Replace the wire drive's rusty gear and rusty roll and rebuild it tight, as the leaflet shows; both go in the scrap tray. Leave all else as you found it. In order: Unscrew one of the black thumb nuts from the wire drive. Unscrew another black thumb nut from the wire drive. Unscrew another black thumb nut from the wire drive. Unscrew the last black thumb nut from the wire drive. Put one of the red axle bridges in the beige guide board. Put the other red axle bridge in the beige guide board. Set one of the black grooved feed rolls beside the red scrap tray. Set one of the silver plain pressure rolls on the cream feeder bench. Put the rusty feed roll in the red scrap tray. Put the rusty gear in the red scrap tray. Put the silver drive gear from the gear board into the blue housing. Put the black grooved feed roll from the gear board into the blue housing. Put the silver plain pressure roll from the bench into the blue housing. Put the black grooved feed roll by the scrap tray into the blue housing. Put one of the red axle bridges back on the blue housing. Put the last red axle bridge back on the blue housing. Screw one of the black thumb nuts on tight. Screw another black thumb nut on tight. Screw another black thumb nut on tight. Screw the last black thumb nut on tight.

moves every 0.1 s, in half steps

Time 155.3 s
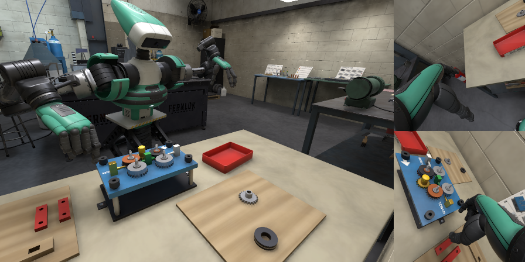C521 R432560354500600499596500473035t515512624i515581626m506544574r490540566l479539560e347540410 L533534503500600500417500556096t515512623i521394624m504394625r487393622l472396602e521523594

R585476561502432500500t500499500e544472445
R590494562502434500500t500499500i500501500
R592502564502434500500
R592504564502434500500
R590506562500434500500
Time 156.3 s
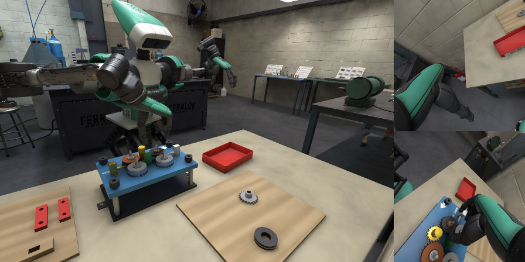C521 R470559380501600500576500565037t515511624i515582626m506544574r490540566l479539560e375520387 L534534503500600500417500556096t515512623i521394624m504394625r487393622l472396602e521523594

R498500500
hold
R500502500
R502516500
R500530500
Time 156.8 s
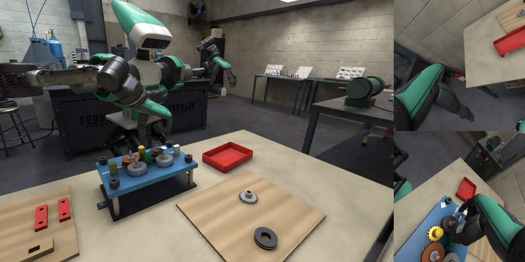C521 R470561380501600500577499564037t515511624i515582626m506544574r490540566l479539560e375520387 L533534503500600500417500556096t515512623i521394624m504394625r487393622l472396602e521523594

R500540500502500502500
R500542500
R500534500500500500500
R498522500
R498510500
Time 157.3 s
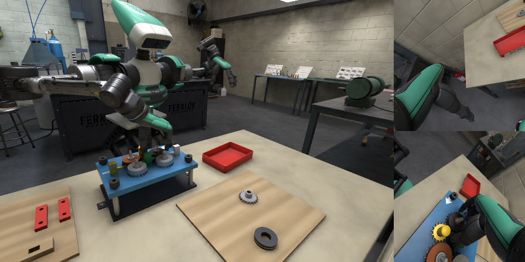C521 R470569380500600500577500564037t515511624i515582626m506544574r490540566l479539560e375522387 L533534503500600500417500556096t515512623i521394624m504394625r487393622l472396602e521523594

R500504500
hold
hold
Rt500503500i500497500
Rt500505500i500495500
Rt500505500i500495500
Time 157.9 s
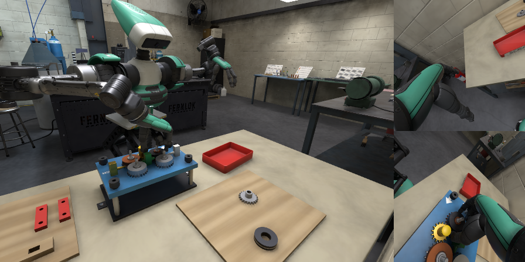C521 R470570380500600500577500564033t515514624i515580626m506544574r490540566l479539560e375522387 L533534503500600500417500556096t515512623i521394624m504394625r487393622l472396602e521523594

Rt500504500i500495500
Rt500504500i500499500
Rt500499500i500499500
Rt501505499i501493499m500500499r500500499l500500499
Rt501512498i502486498m500500497r500500497l500500497
Rt501517497i502482496
Rm500500497r500500497l501500497
Rt501518497i501482496m500500497r500500497l501501498
Rm500500497r500500497l501501498
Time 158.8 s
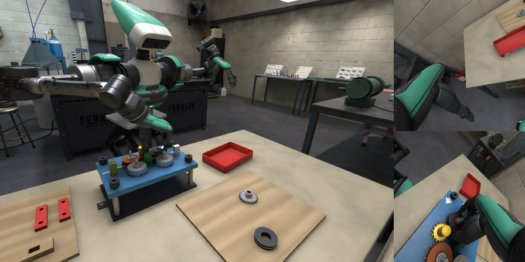C521 R470570380500600500577500564027t515517624i515575625m506544571r490540563l479539556e375522387 L533534503500600500417500556096t515512623i521394624m504394625r487393622l472396602e521523594

Ri502483497m500500497r500500497l500500498
Rm500500497r500500497l500500498
R500496500
R500490500m500500497r500501498l500501498e498494498
R500472500e498490498
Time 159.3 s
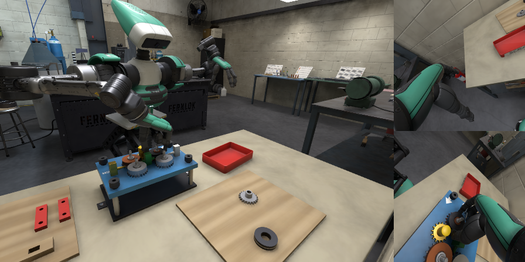C521 R470569380500600500577500564027t515518624i515575625m506544566r491540558l479540553e375522387 L533534503500600500417500556096t515512623i521394624m504394625r487393622l472396602e521523594

R498456500e500490500
R498450502t501517497i502482496m500501498r499501499l500501499e502492500
R500452502e504492500
R502470500e502494502
Rr500501499e502498502
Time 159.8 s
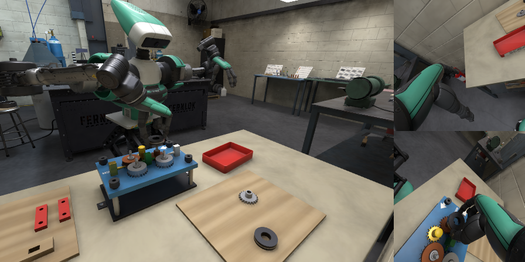C521 R470559380501600500577499564027t515518624i516575625m506545563r490541557l478542551e375519387 L533534503500600500417500556096t515512623i521394624m504394625r487393622l472396602e520522594

R500498500
hold
R500496504
R512496519500504500500
R524496538500510500500
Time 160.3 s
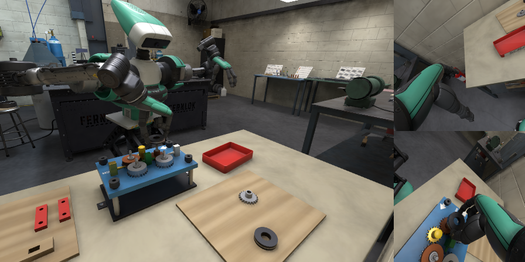C521 R471558382500600501577499563027t515518624i516575625m506545563r490542556l478542551e376519387 L533534503500600500417500556096t515512623i521394624m504394625r487393622l472396602e521523594

R541496562500514500500
R551494579500518500500
R556496586500520498500e526480495
R558502588500520498500e533474492
R556514586500520498500e544468493
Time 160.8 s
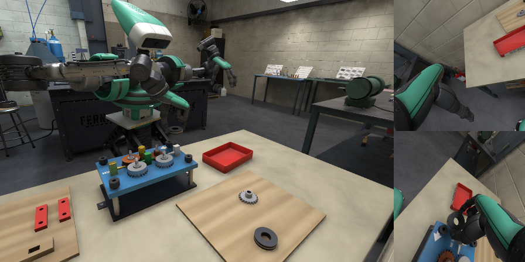C521 R484558401500600500586500550027t515518624i516575625m506545563r490542556l478542551e382515386 L533534503500600500417500556096t515512623i521394624m504394625r487393622l472396602e521523594

R554526585500520500500e551470492
R551540579500520500500
R549552575500520498500
R548560571500522498500
R546564569500522498500e581478501
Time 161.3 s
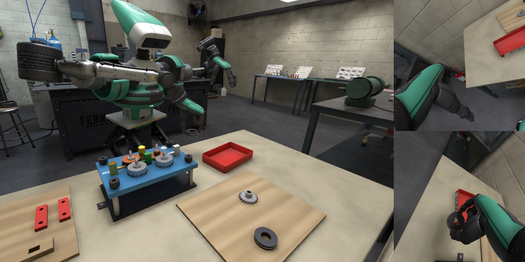C521 R497568420500600500594500535027t515518624i516575625m506545563r490542556l478542551e398508384 L533534503500600500417500556096t515512623i521394624m504394625r487393622l472396602e521523594

R541568562500518498500e581480505
R534572551500514498500
R520574532500510498500
R508570513
R502554502
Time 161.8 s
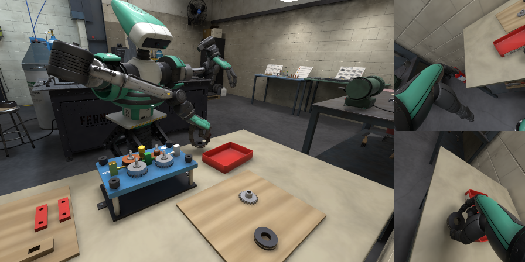C521 R506588433500600500597501523027t515518624i516575625m506545563r490542556l478542551e416509385 L534534503500600500417500556096t515512623i521394624m504394625r487393622l472396602e521523594

R500536500
R500518500
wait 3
Rt501513498i501487498r500501499
Rt500505500i500496500r500501500
R500500498t500499500i500501500r500499500
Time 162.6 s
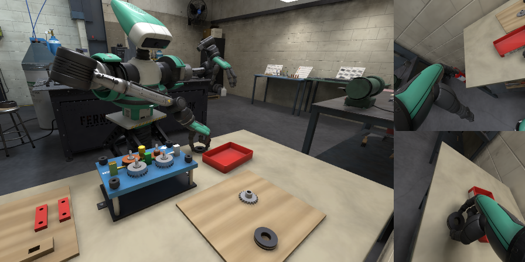C521 R506593433500600500597500523028t515517624i515575625m506545563r490543556l478542551e417512385 L533534503500600500417500556096t515512623i521394624m504394625r487393622l472396602e521523594

R500498498t500499500i500501500r500499500
Rt500498500i500502500
R500494500t500498500i500502500
R498486500t500495500i500505500m500500502r500500502l500499501
R498476500500498500500t500496500i500504500m500499506r500499504l500500503e494484501
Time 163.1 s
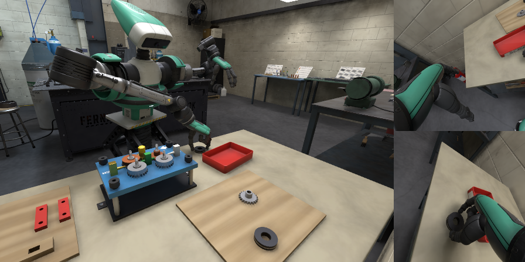C521 R506592433500600500597500523034t515513625i515579625m506545563r490542557l478542551e417511385 L533534503500600500417500556096t515512623i521394624m504394625r487393622l472396602e521523594

R498454496500496500500t500498500m500498507l500499503e484474504
R495432491500492500500m500499507r500499506l501497504e474468505
R484422468500488500500m500500505l501498504
R473422443500486500500m500501504r500500504
R467428425500486500500r500500502l500500502
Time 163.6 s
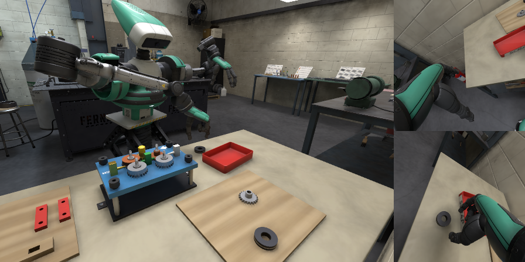C521 R503575427501600499595499530036t515511625i515582625m506543573r490540564l479539557e405506384 L534534503500600500417500556096t515512623i521394624m504394625r487393622l472396602e521523594

R465434419500486502500m500500501r500500502l500500502
R462440414500484502500
R462444412502484502500
R459456408500486502500e454516505
R457468402500486502500e460516504
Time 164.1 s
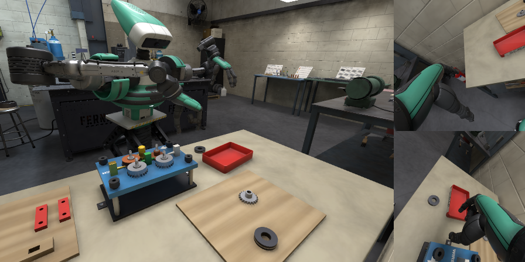C521 R494561407501600500591499542036t515511625i515582625m506544574r490540566l479539559e388511385 L533534503500600500417500556096t515512623i521394624m504394625r487393622l472396602e521523594

R454482398500486502500e470520503
R454496396500486502500e476514505
R454504398500486500500
R459504402500486500500
R467504421498488502500
